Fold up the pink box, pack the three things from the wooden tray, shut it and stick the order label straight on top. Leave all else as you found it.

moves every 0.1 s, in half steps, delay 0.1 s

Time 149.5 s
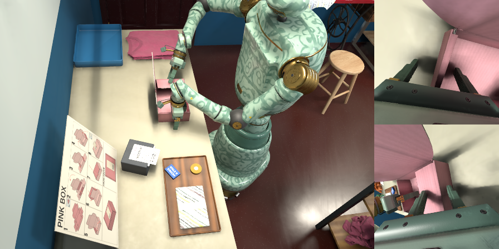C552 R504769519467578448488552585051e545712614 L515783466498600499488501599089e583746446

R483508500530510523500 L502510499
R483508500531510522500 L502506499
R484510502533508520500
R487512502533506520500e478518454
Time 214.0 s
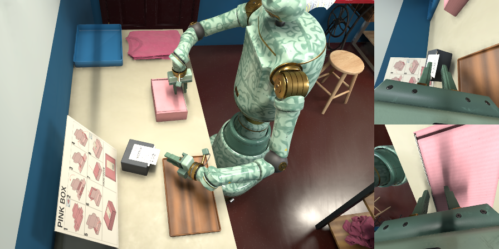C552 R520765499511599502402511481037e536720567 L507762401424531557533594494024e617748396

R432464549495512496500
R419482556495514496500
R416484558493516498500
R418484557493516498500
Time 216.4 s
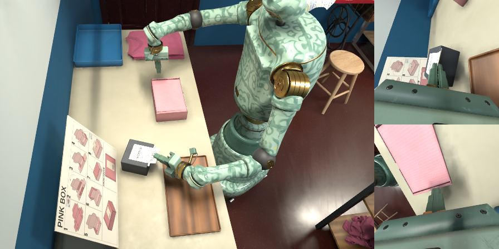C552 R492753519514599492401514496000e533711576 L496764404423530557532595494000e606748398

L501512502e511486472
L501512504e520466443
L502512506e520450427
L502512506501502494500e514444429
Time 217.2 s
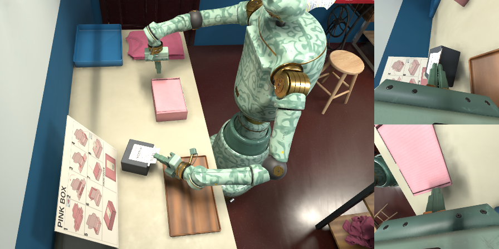C552 R492753518514599492401514496000e533711575 L496764403422528556531595494000e609732378

L501498512
L497476512
L497454512e496474481
L498442507e501476484
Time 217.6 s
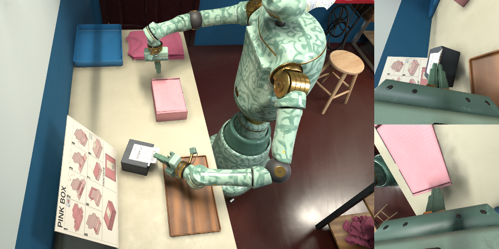C552 R492753519514599492401514496000e533711576 L495761404423530556533594494000e608725373

L503440500500502497500e504474482
L504442499e504466479
L508460531500496500500
L513484578500488500500
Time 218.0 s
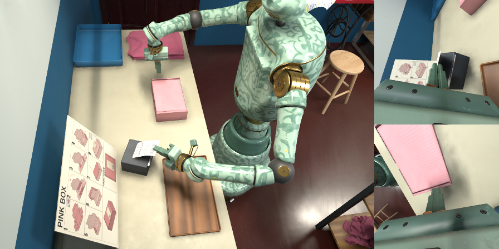C552 R492753519514599492401514496000e533710576 L495749404423531556534594494000e609719369

L515498584500486500500
L511496554501490502500
L506494538504498502500e480464487
L504494539504500502500e466456485
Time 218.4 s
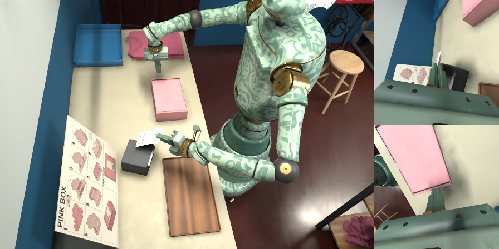C552 R492753519514599492401514496000e533711576 L497748418419531550534594496000e607711365

L506500525500496500500e464440485
L508502517499494498500e469446488
L508506514498494497500e476466495
L507504520499496498500e477478500
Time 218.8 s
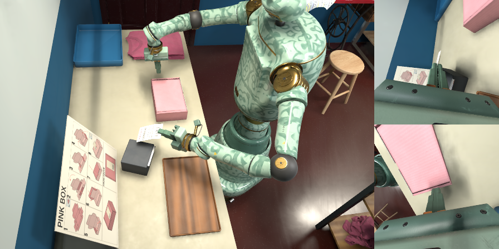C552 R492753519514599492401514496000e533711576 L498748423418531548534594497000e600701363

L507504522502496499500e481488502
L506502538502494499500
L512500569500488500500
L518502597500482500500
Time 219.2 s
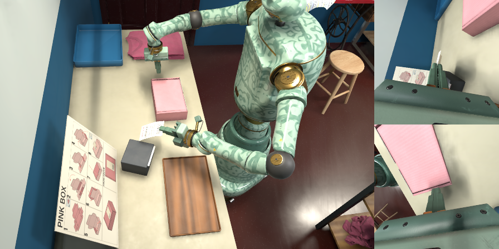C552 R492753519514599492401514496000e533711575 L499748427416531545534594499000e597699363

L520504610500480497500e416520538
L521504612500480497500e386504558
L522504609502480499500e357478582
L522504609502482499500e346462611
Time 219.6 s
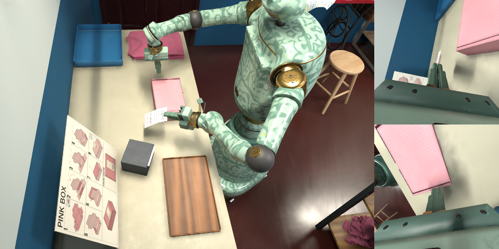C552 R492753519514599492401514496000e533711576 L503749452411531532534594503000e572699376

L522506609499486498500e357462632
L523504608499490498500e380468647
L524504609e406474651
L524504612e430482650
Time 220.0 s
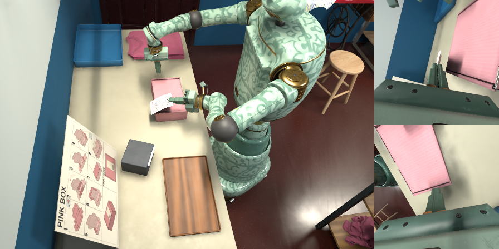C552 R492753519514599492401514496000e533711575 L507750474408531525533594506000e547693405

L525504614e450488647
L525502596e469486626
L515500554e486490571
hold
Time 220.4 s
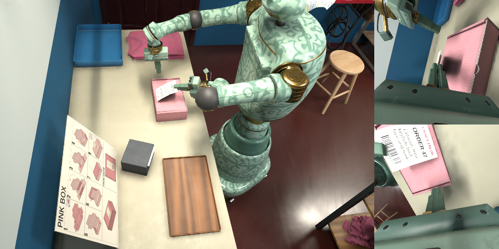C552 R492753519514599492401514496000e533711575 L512750496408530524533594506000e540690429

L502500499
hold
R502500496 L500500500
R504500479 L498506497
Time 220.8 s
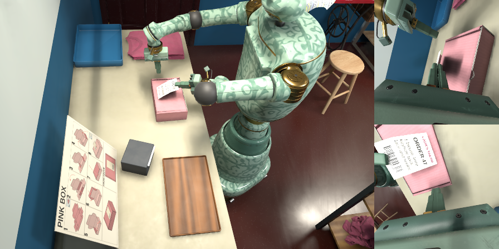C552 R492753519514599492401514496000e533711575 L512750496408531524533594506000e540690429

R508502464500502500500 L495512494499498498500
R508502457 L501518494
R509502458e498508467 L507520500
R509502458 L510522503
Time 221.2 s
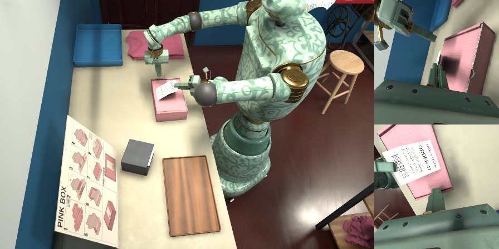C552 R493754512514599492401514497000e532711569 L512753495408532523534594506000e540693429

R508504461 L510522503
R508508461 L510522500
R508510461 L508522501
R508514461 L508522501
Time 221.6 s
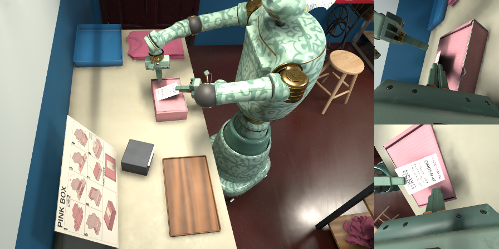C552 R495755503514599492401514497000e531712563 L513758495408531523534594506000e540696431

R510516463 L508524501
R510518463 L506524501
R507520470 L504520502
R505528484500502500500
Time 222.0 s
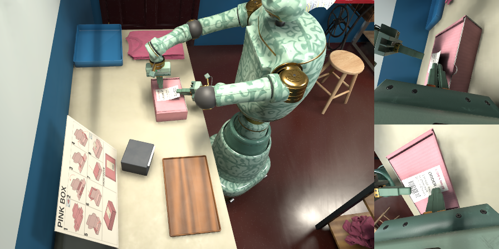C552 R496759496514599492401514497000e532714557 L515763496408531523534594506000e541700432

R504536495 L503502500
R500538500
R500532500
R500516500
